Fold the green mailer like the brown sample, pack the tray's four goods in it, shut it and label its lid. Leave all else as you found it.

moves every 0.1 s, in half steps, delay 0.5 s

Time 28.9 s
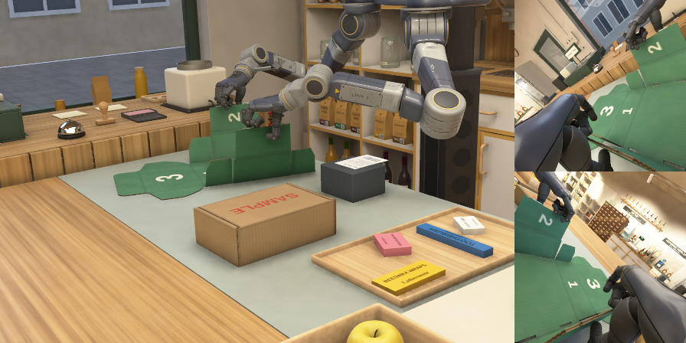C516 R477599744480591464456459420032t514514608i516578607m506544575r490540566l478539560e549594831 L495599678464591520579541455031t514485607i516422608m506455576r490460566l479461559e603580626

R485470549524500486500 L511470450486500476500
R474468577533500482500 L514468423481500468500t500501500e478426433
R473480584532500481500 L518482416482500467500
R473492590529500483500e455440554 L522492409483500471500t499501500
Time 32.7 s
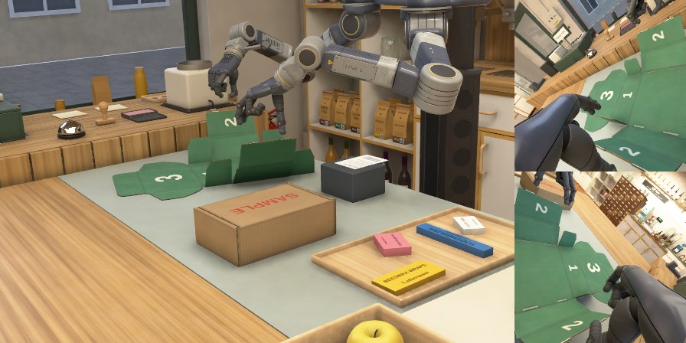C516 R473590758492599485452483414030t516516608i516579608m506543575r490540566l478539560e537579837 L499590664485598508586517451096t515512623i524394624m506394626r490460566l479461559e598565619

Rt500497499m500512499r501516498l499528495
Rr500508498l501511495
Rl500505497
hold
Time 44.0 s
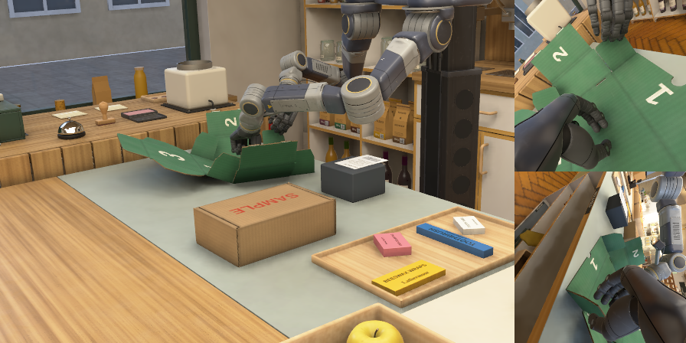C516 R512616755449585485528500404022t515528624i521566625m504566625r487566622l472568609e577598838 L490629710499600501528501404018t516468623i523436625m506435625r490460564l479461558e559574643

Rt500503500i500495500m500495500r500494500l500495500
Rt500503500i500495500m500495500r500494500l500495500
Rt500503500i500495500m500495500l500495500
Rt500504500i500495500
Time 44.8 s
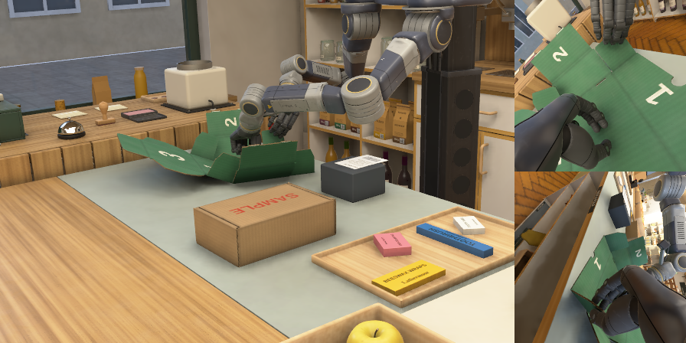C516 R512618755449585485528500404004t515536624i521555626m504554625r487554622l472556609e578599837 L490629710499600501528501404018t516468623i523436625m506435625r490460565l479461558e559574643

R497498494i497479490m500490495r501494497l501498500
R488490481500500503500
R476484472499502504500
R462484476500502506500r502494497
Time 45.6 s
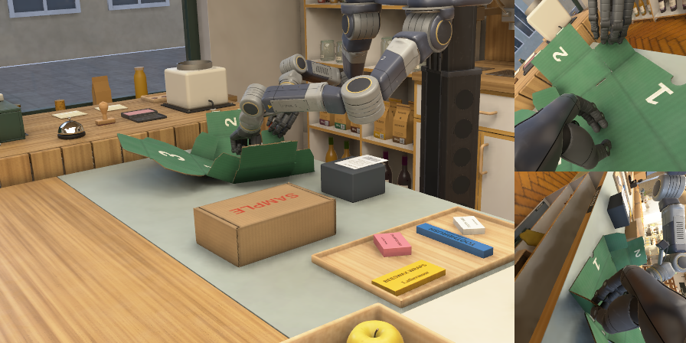C516 R511617753449584485528500404000t516539623i522552625m503550625r487548622l473549610e576599836 L490629710499600501528501404018t516468623i523436625m506435625r490460565l479461558e559574643

R433532481499502510500
R439546484499502510500
R453550489499502507500 L506516497
R474536495 L506482497
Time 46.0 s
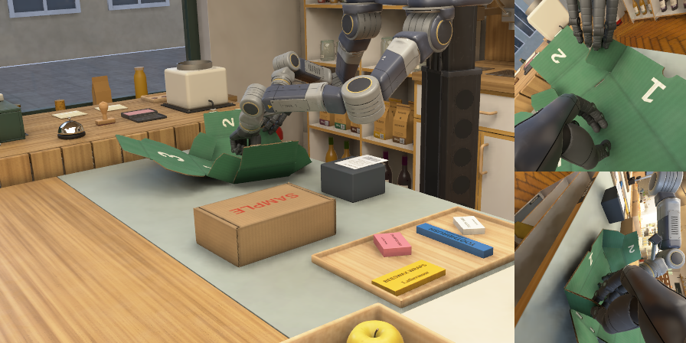C516 R502613749445582484528500404000t516540623i523552625m502552626r488543619l473549609e566599834 L490629710499600501528501404019t514469623i523436625m506434625r490460565l479461558e559574643

L504442493
L497400480t500503501i500499500m500499500r500500501l500500501e491450478
Rt508531484m501485491 L492392465i500499500e492444476
L483406448e492450482
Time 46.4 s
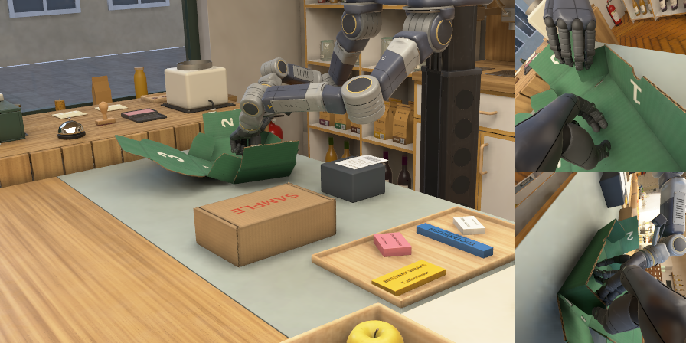C516 R489616745439578483526500403000t513541623i522552625m504553626r488543620l473549609e559600830 L490629710499600501528501404019t514469623i523436625m506434625r490460565l479461558e559574643

L474434434e495462487
L469468422
Rt509531484 L466494411
L458508395
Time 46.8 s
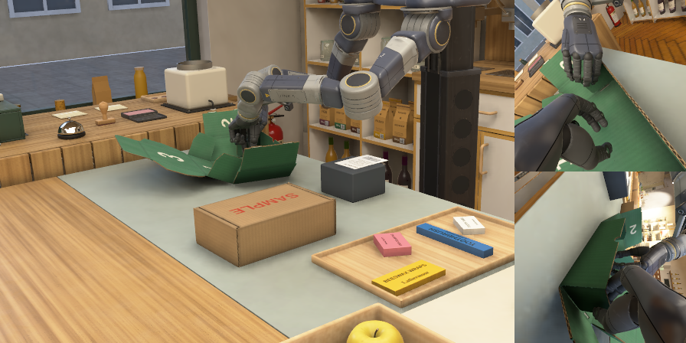C516 R485620744438577483525499403000t513541623i522552625m504553626r488543619l473549609e559600829 L490618708500600500528500404024t515473624i524434625m506433625r490460565l479461558e559568640

L463512405
L481506450
L495500487
Rt510531483m498485490
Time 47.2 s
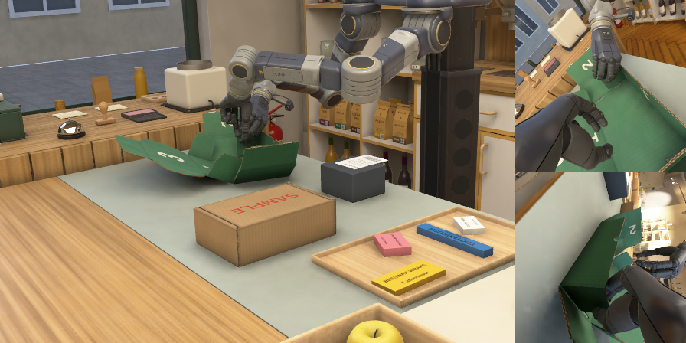C516 R485619744438577483525499403000t513540623i523552625m507552626r488542619l473549609e559601829 L484603694500600500528500404026t514474625i524433625m506433625r490460566l478461559e558560637

hold
hold
hold
L501502501
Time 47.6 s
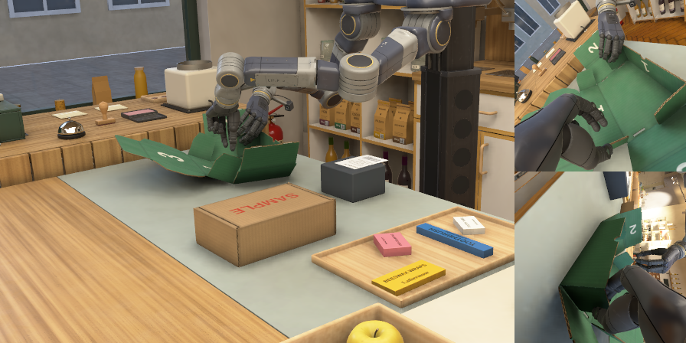C516 R485619744438577483525499403000t514540623i523552625m507552626r488542619l473549609e559601829 L477604675500600501528501404027t514474625i524433625m506433625r490460566l478461559e556559638

Rt511531483
hold
hold
L503522500500498500500t501496500i500501500m500501500e500502500
L503544497500496500500t501492498i500503499m500503499r500500498l501500499
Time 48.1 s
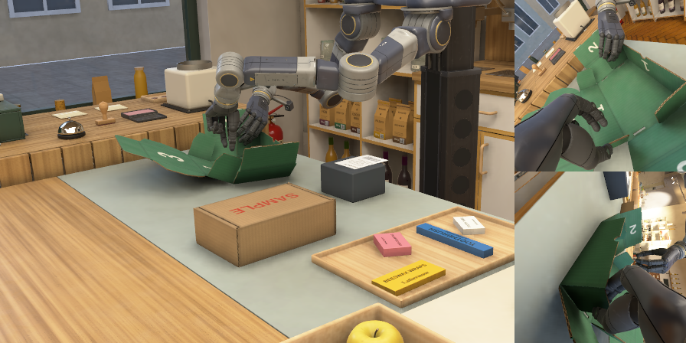C516 R485619744438577483525499403000t514540623i523552625m505552626r488542619l473549609e559601829 L477604675500600500528500404027t514474625i524433625m506433625r490460566l478461559e556559638

L504550496500496500500t501496500i500501500m500501500r499500500l501500500
Rt512531483 L504546496500496500500t500501500r500500501
L503528497r500500501l500500501
L501510501500498500500
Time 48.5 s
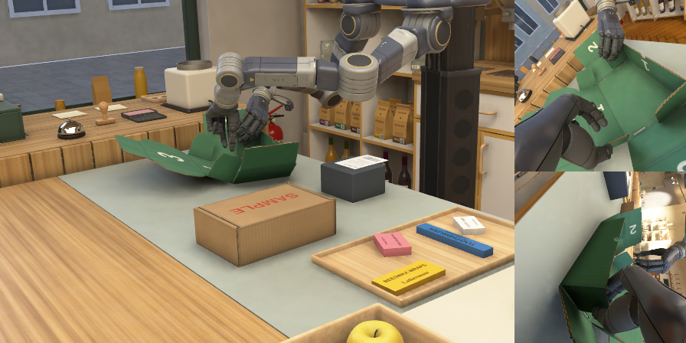C516 R485619744438577483525499403000t514540623i523552625m505552626r488542619l473549609e559601829 L477605675500600500528500404026t514474625i524433625m506433625r490460566l478461559e556559638

L501500501
Lt500496500i500504500m500504500
Lt500495500i500505500m500505500
L501498501t500495500i500505500m500505500
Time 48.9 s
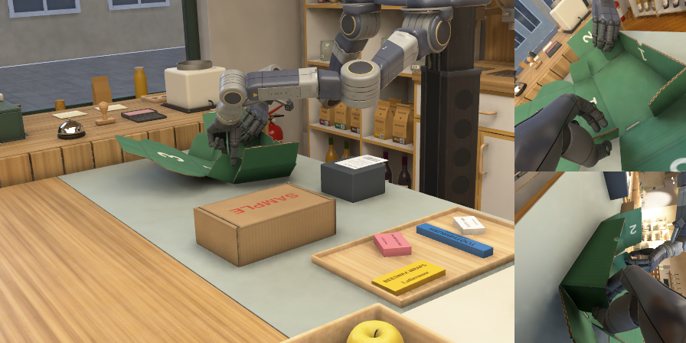C516 R485619744438577483525499403000t514540623i523552625m505552626r488542619l473549609e559600829 L478615674500600500531500405021t515470624i524434625m506434625r490460566l479461559e558563639

Lt500496500i500505500m500505500
Rt513531483i497480490m500484490 Lt500496500i500505500m500505500
Lt500496500i500505500m500505500
Lt500496500i500506500m500505500
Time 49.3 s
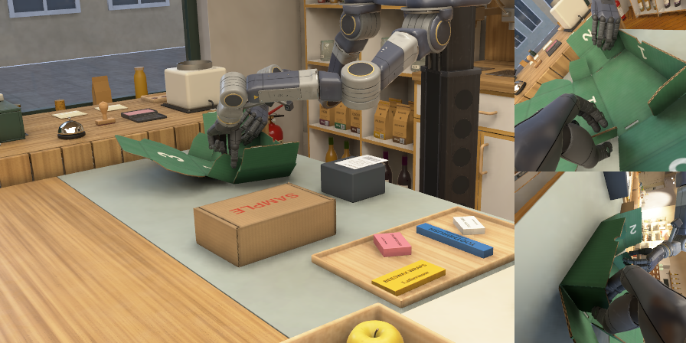C516 R485619744438577483525499403000t514540623i523552625m505552626r488542619l473549609e559600829 L477616674500600500531500405020t515470624i524436625m506436625r490460566l479461560e558564639

Ri499481491m501485491 Lt500496500i500506500m500505500
Lt500496500i500506500m500505500
Lt500494498i499503498m500503498
Lt502479491i498509495m499509494r500500497l500499498
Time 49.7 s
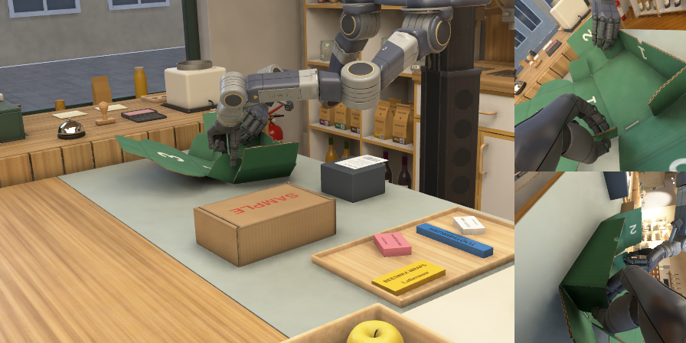C516 R485619744438577483525499403000t515540623i521552625m504552626r488542619l473549609e559600829 L477616674500600500531500405008t515465624i524442626m506442625r490460566l479461560e558564639

Rm500484490 Lt504467482i496514492m499514490l501500497
L503500503500500503500t505465481i496516492m499517490r500500497
L509500511495500514500r500500497l501499497
L516500518490500529500i497517492m503517490r500500497l501500498
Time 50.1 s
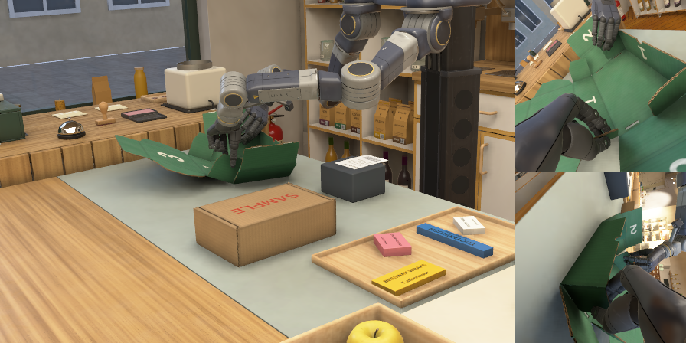C516 R485620744438576483525500403000t515540623i519552625m505552626r488542619l473549609e559600829 L477616675500600500531500405001t515463625i524448626m506446626r490460566l479461560e558564639

L523502519488500536500r500500497l500500498e558524464
L525504515488500536500t506468482r500500497l500500498e560524468
L526506510490500534500e560526474
L526508510490500534500i499519491r500499497l500499498
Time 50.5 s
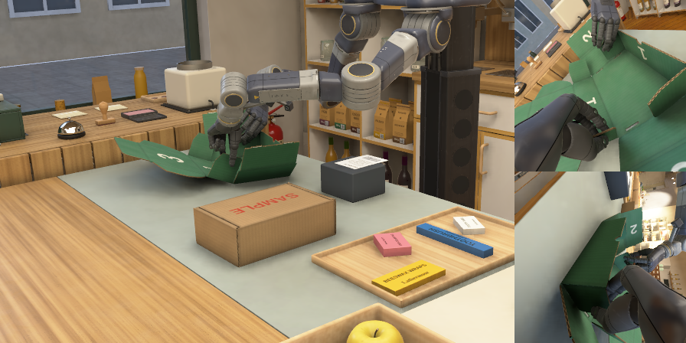C516 R485620744438576483526500403000t516540623i519552625m504552625r488542619l473549609e559600829 L478616675498600500531500405000t514459623i522448625m502446625r490460563l479461557e558564639

L527510509490500534500
L527512509490500534500
L527516509488500536500t505469483r500499499l500499499
L530520509487500534500
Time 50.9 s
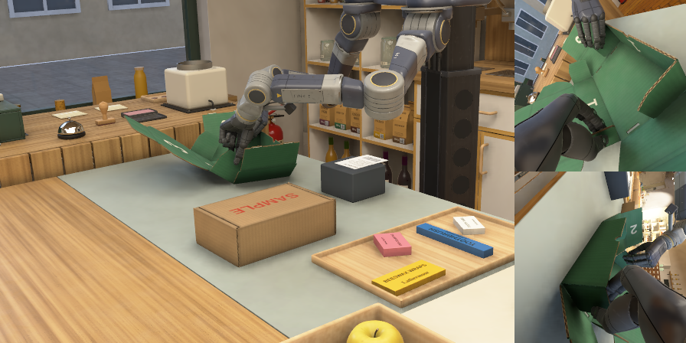C516 R485620744438576483526500403000t516540623i519552625m504552625r488542619l473549609e559600829 L481616678473596491531500405000t514459623i520447625m506447625r490460560l479460554e570569631

Rt511530484r500501501 L533530509488500533500e570548513
L531536510488500533500r499499499l500499499e573552524
L527536509488500533500
L519530506490500531500
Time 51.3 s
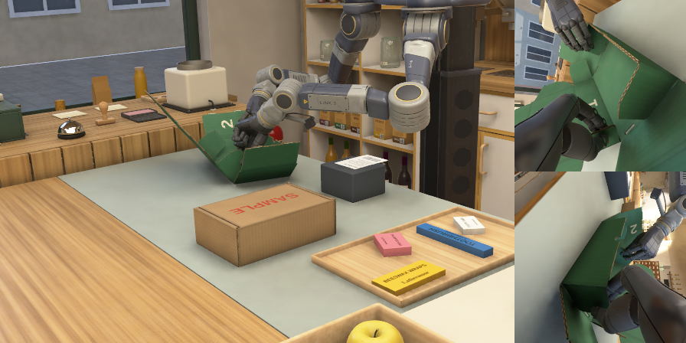C516 R485620744438576483526500403000t516540623i519552625m504552625r488542619l473549609e559600829 L486618680449584483531500405000t515458623i523447625m506447625r490459557l479460552e584576628

L510520504494500519500
hold
hold
hold
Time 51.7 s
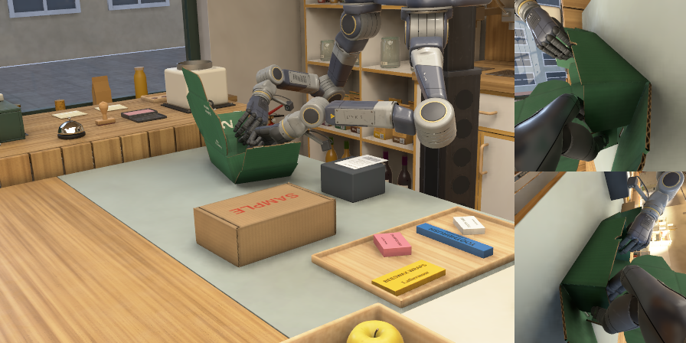C516 R485620744438576483526500403000t516540623i519552625m504552625r489542619l473549609e559600829 L491623682428565476531500405000t515459623i523447625m506447624r490458557l478458551e600587631

L504516498
L504518498
L506522500499502499500
L506526500498502496500
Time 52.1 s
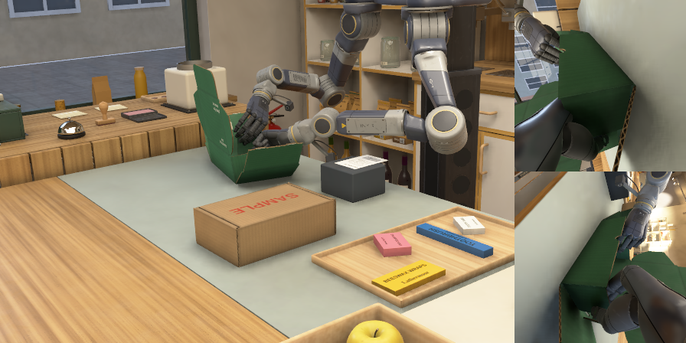C516 R485620744438577483526500403000t516540623i519552625m504552625r489542619l473549609e559600829 L492624683421556474532501405000t515459623i523447625m506447624r490458556l478458551e608593636

Lt505468482i497518491m499516491r500499499
hold
L506522497
hold
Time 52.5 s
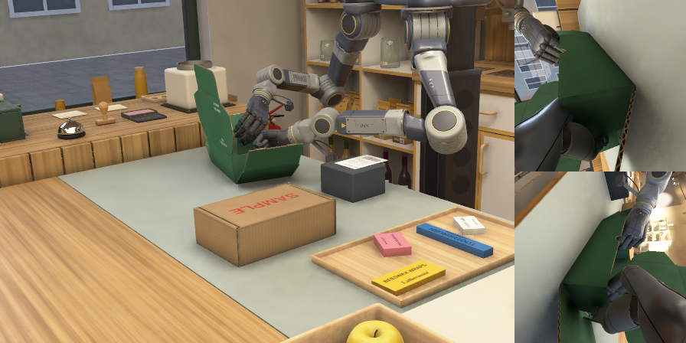C516 R485620744438577483526500403000t516540623i519552625m504552625r489542619l473549609e559600829 L492624683421556475531501405000t515459623i523447625m506447624r490458556l478458551e608593636

Rt510530485m501484489r500502501
L504524498499500501500
L506526497
hold
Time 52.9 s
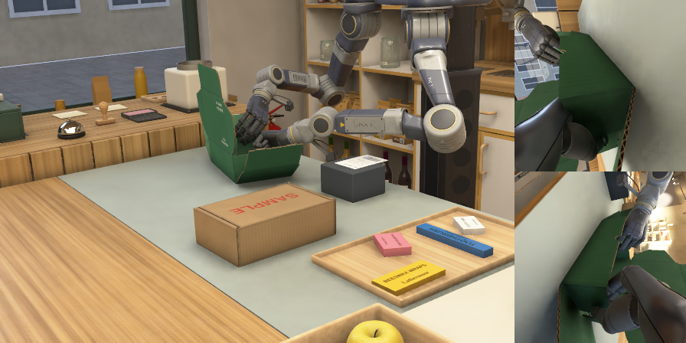C516 R485620744438577483526500403000t516540623i519552625m504552625r489542619l473549609e559600829 L492624683423559475531501405000t514458623i520446625m505447624r490457556l478458551e607592635

hold
hold
hold
R501500499500500500500
hold
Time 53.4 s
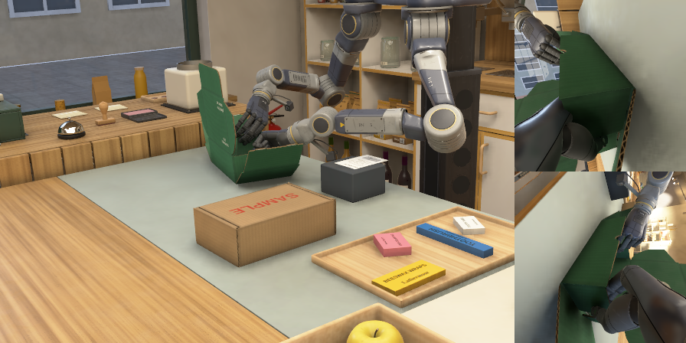C516 R485620744438577483526500403000t516540623i519552625m505552625r489542619l473549609e559600829 L493625683423559476531501405000t513458623i519446625m505447624r490457556l478458551e607592635

hold
hold
R501500499t508529485
hold
hold
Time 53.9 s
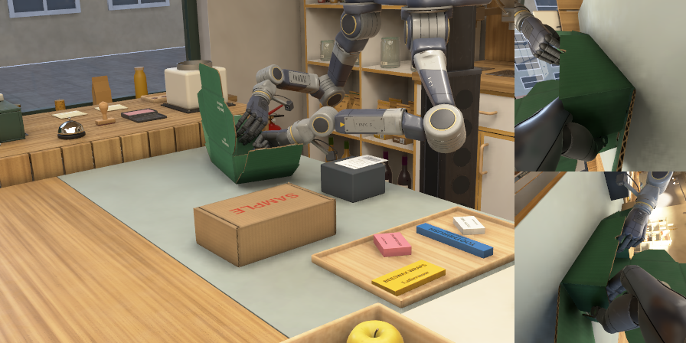C516 R485620744438577483526500403000t516540623i519552625m505552625r489542619l473549609e559600829 L493625683424560475531501405000t513458623i519446625m505447624r490457556l478458551e607592635

hold
Rt507526488i500482492m501486492
Rt504513495i500492497m500493496r500501500
Rt500499500i499500500m501500500
Rt500499500i499502500m501502500r500502500l500502500 L504524498
Rt500498500i499503500m500503500r500503500l500504500
Rt500497500i500504500m500504500r500504501l499505500
Rt500492500i500509500m500510500r499516502l499514501 L506524497
Ri501508500m501509500r499517502l500511500
Rt500496501i502506500m500506500r499522502
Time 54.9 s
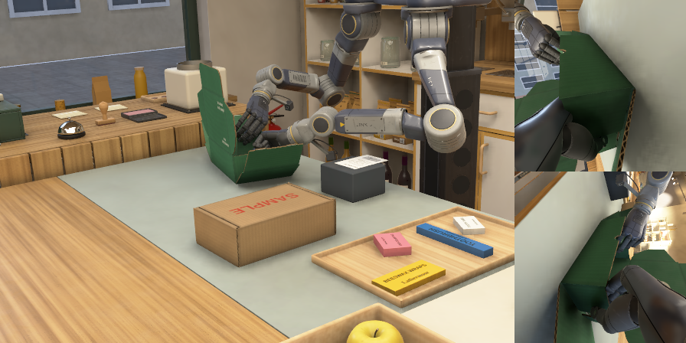C516 R485620744438577483526500403000t516539624i520553625m504552625r489542619l473549609e559600829 L493625683424560475532501405000t513458623i519446625m505447624r490457556l478458551e607592635

Rr500516501l500505499
R500498500t499499501i501502500m500501500r500511501l500505500
R496466499498490493500t499492500i500508500m500508500r500507501l500509500
R487424496495478482500i500507500r499503501l500509500
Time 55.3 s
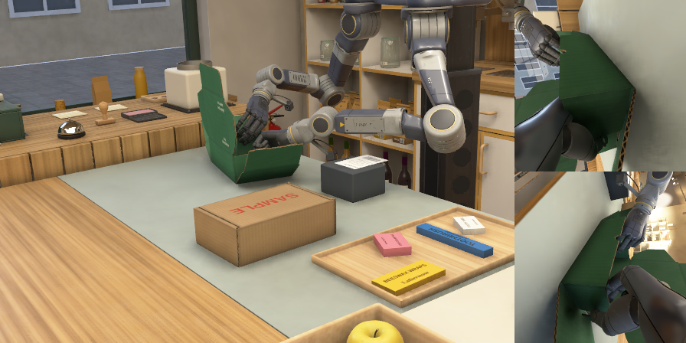C516 R485620744438576483526500403007t516535624i519558626m504557625r489547619l472555610e559600829 L493625683424560475531501405000t513458623i519446625m505447624r490457556l478458551e607592635

R472410512491476472500m500506500l500506500
R457420540488480466500r500499500
R443436573486486465500
R434454600487488464500
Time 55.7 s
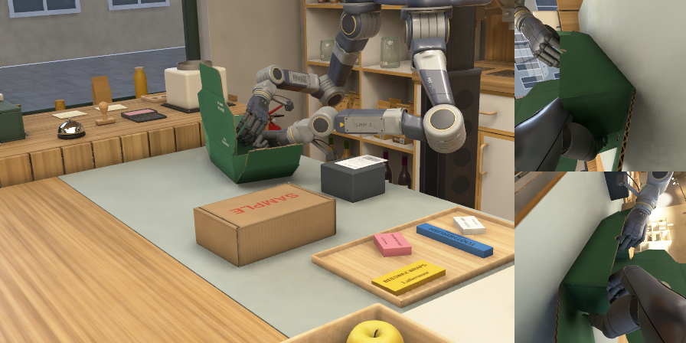C516 R485620744438577483526500403018t515531625i521564626m504564625r488569621l472565609e559600829 L493625683424560475531501405000t513458623i519446625m505447624r490457556l478458551e607592635

R439476610486490465500e456446506
R450496606483490468500e462454500
R461522595485492475500e467466491
R470548579491496483500
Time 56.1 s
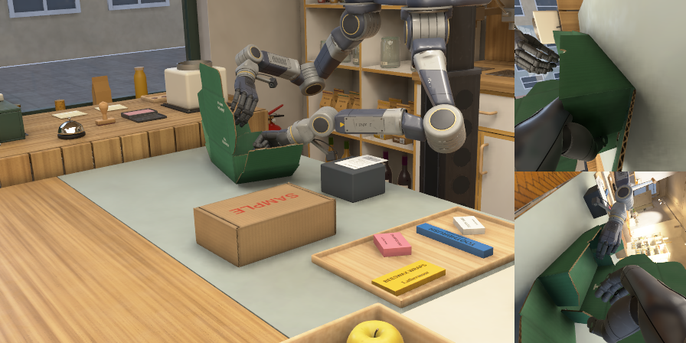C516 R480603748457585470539488409033t514523624i521571626m504571625r487572622l472573609e542588833 L493625683424560475531501405000t513458623i519446625m505447624r490457556l478458551e607592635

R483572550495498490500
R498592514
R510574474
R521526440e518528495
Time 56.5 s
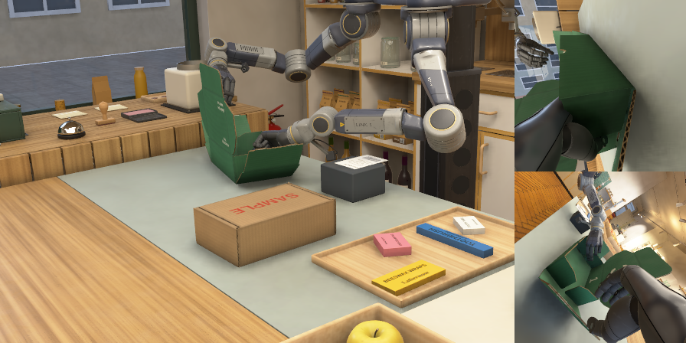C516 R468597770483589457541467415033t514523624i521571626m504571625r488571622l472573609e532576834 L493625683424560475531501405000t513458623i519446625m505447624r490457556l478458551e607592635

R527484421502502504500e521524504
R531462420502502507500e521522504
R531458420502502510500e517520502
R531466417502502513500e514520497
